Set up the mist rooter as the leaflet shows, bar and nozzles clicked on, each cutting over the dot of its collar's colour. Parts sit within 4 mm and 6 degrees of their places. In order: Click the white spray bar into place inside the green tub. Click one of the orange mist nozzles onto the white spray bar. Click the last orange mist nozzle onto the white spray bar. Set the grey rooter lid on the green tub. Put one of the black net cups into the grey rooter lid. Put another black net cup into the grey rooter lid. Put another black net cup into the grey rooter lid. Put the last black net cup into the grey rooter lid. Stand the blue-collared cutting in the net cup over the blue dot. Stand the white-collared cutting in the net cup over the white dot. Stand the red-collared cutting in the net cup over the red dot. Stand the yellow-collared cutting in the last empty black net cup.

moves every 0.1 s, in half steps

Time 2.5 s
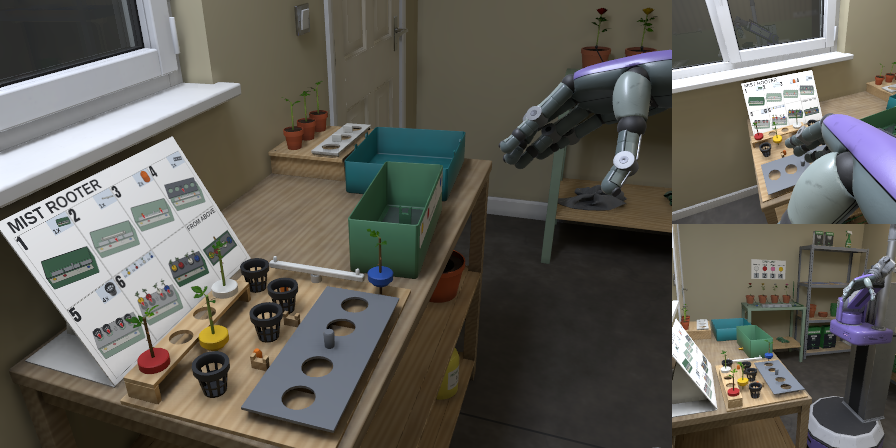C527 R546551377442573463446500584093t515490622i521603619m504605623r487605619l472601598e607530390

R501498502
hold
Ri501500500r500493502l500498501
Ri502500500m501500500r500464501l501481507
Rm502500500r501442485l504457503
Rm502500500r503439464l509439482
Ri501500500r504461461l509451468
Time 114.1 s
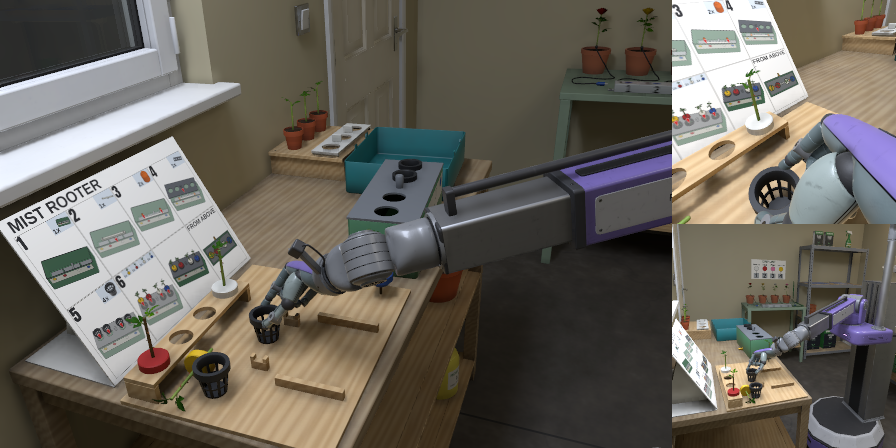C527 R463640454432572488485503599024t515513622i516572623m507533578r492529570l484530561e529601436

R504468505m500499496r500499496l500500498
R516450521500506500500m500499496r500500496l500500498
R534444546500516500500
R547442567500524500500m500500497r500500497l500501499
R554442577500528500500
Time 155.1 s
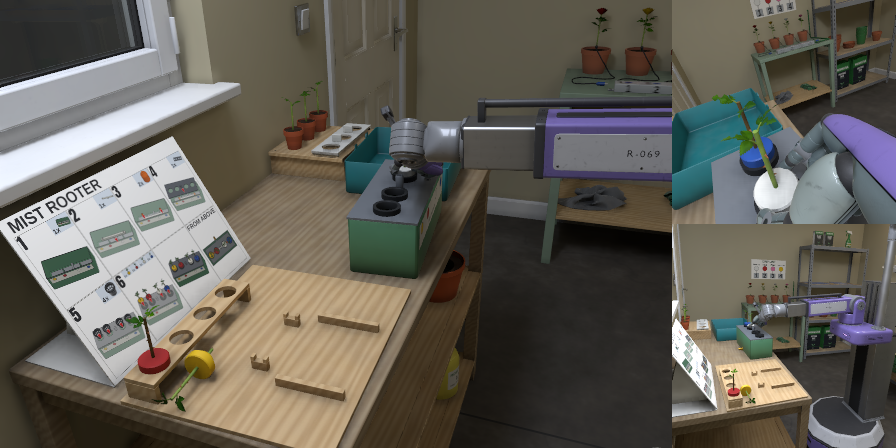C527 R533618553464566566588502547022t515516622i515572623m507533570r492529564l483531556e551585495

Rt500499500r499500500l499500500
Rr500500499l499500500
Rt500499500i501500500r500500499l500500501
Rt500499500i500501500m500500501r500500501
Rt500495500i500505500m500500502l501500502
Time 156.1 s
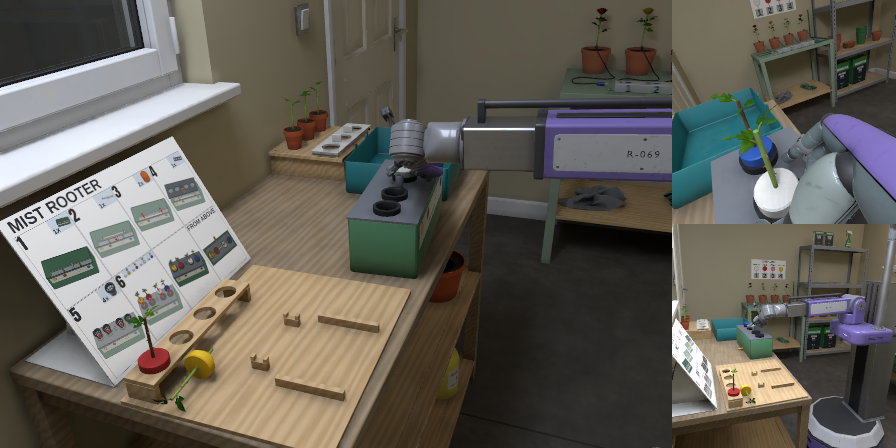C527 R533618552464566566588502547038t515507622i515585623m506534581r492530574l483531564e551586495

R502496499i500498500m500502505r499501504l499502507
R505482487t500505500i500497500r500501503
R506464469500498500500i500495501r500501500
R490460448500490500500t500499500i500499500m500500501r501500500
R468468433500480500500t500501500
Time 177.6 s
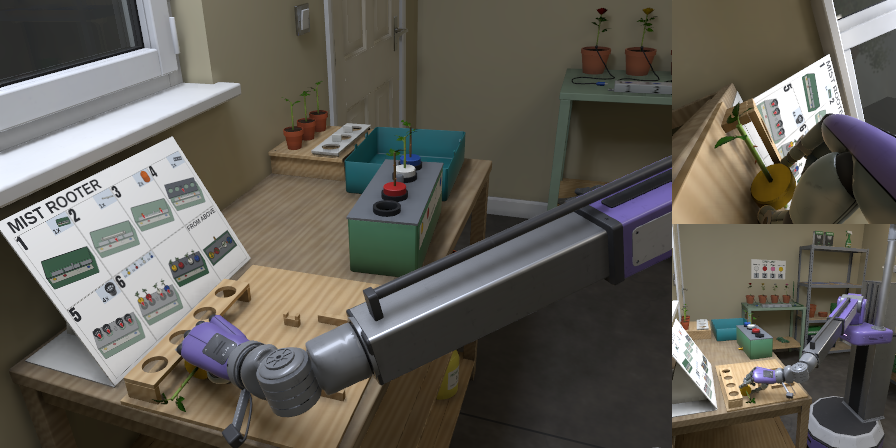C527 R439646429472570565422444527024t515518622i515577623m506537586r491532579l482533570e500618399

Rt500504500
Rt500500501i500499500
Rt500504500i500494500m500499499r500499498l501500499
Rt500508498i501488499m500498496r500499496l501499497
Rt501512497i502487499l502499496
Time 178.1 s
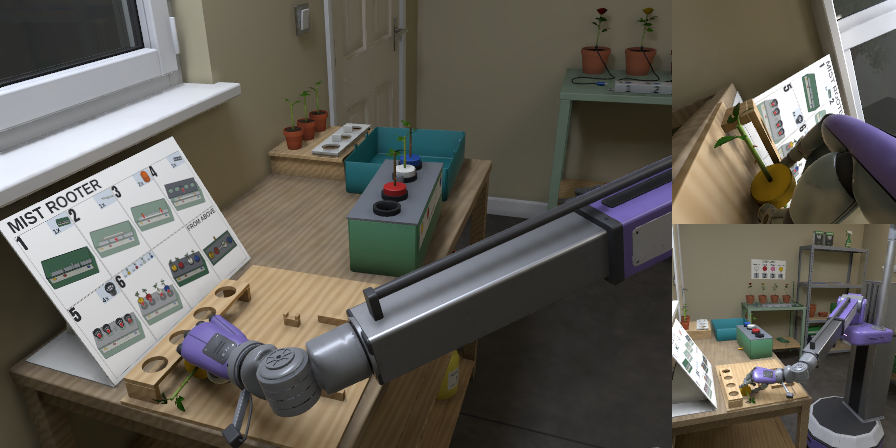C527 R439646429472570565422444527021t515520622i515575623m506535584r492531576l482532568e500618399

Rm500498496r500499496l502499496
Rt501514497i501486498m500498496r500499496l502499496
Rm500498496r500499496l501499496
Rm500499496r500499496l501499496
Rm500499496r500499496l501499496
Rm500499496r500499496
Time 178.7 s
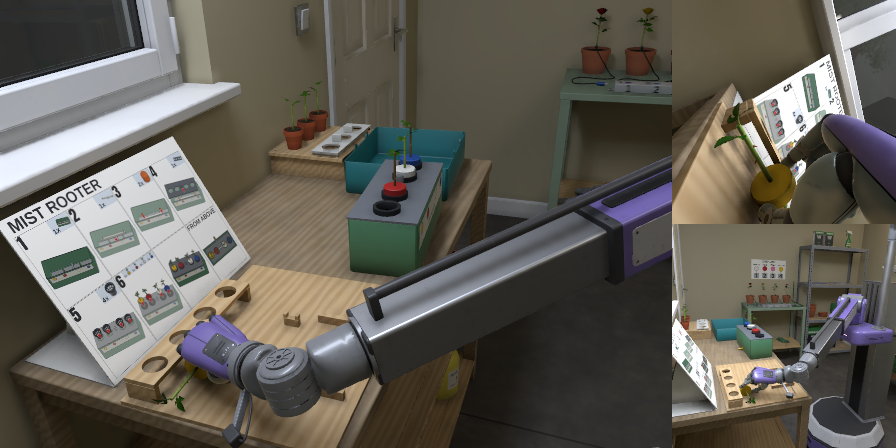C527 R439646429472570565422444527019t515520622i515575623m507533578r492529571l484530561e500618399

R503494501m500499496r500499496l500500498
R509478500m500499496r500499496
R518460501499502503500
R531454515494508511500t501513497m500500497r500500496l500501499
R541460532490516517500
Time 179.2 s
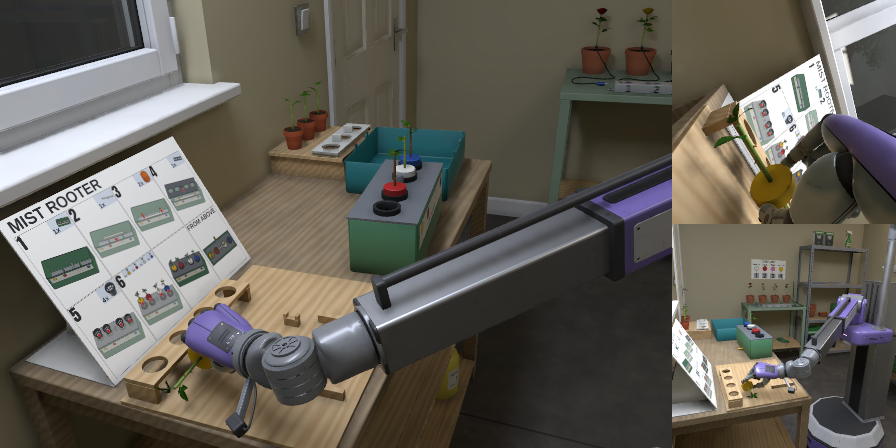C527 R442640429471570565424442529018t515520622i515575623m507532572r492528567l483530558e503613399

R549466546488520523500
R551470552488522527500m500501498r500500497
R552472554486524528500
R553474555486526528500
R553474555486526528500
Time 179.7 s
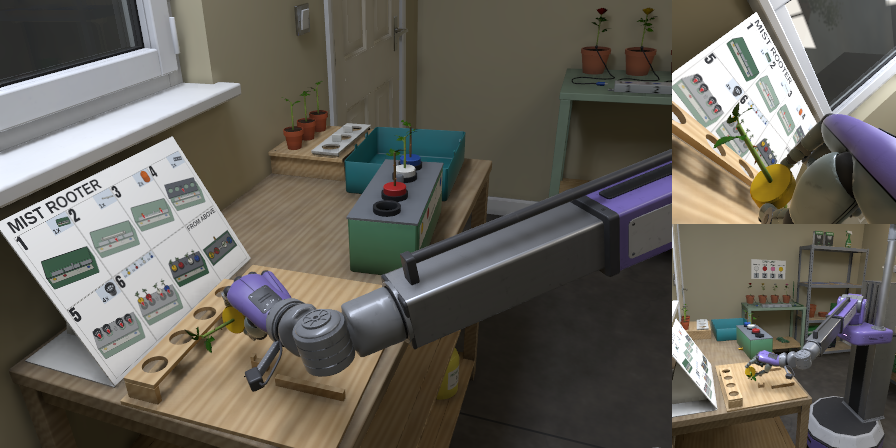C527 R455632442467571562447432550019t515520622i515575623m507533570r492528564l483531557e513610407

R553474555486524528500
R554472557486524528500
R554472557485526526500
R554474557485526526500
R554476557486526528500
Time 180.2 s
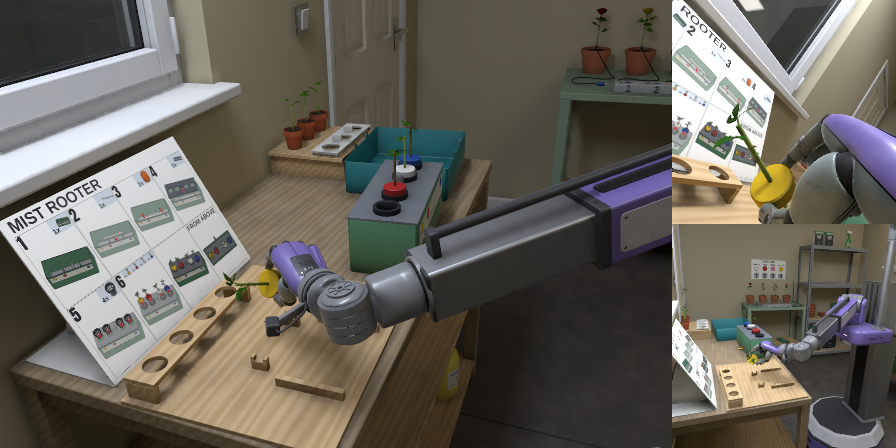C527 R468626456463570560477430567019t515520622i514575623m507533570r492528564l483531557e521606415

R554476557486526528500
R552476554486524528500
R552476554485524526500
R552476554485526526500
R552476554486526528500
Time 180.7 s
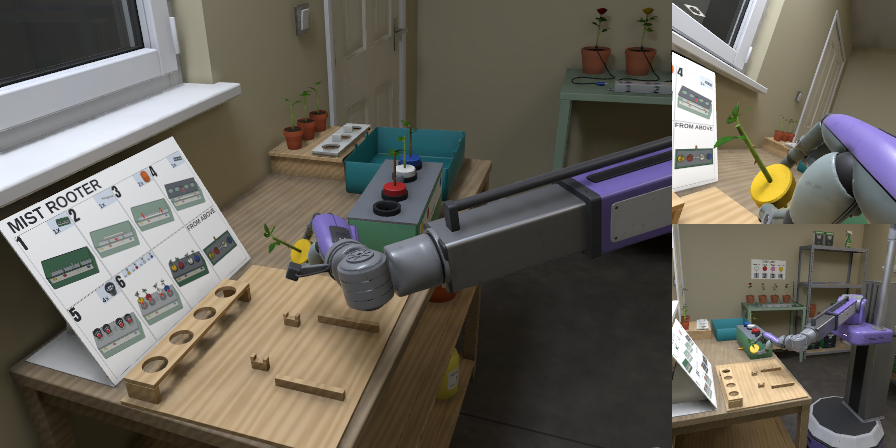C527 R481620470458568560509438578019t515520622i514575623m507533570r492528564l483531557e528601424

R553476555486526528500
R553476555485524526500
R549478553485524526500
R549478553486526528500
R548480549486526528500
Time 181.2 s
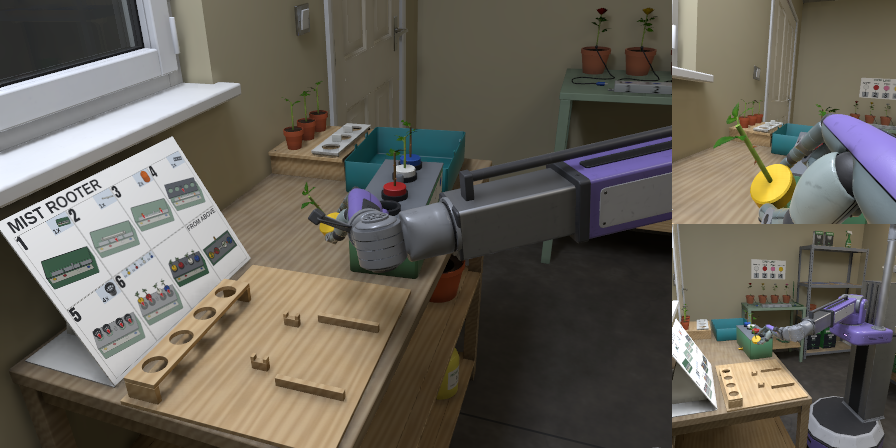C527 R494615483454565561540454579019t515520622i514575623m507533570r492528564l483531557e534594434

R544480546485524526500
R544480546485524526500
R553478555485524526500
R564476566486524528500
R565474568486524528500
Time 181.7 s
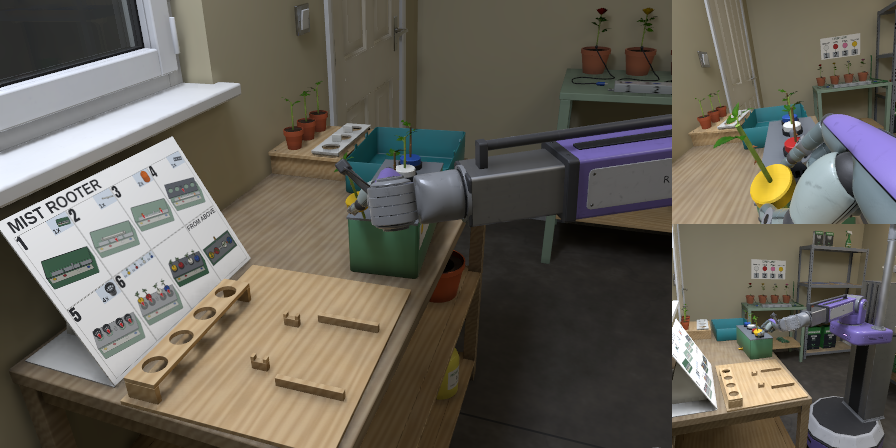C527 R507610497452561562565477573019t515520622i514575623m507533570r492528564l483531557e541586446

R559478559486526528500
R547484547487524525500
R536490537488522523500
R528504529491514515500
R521514523
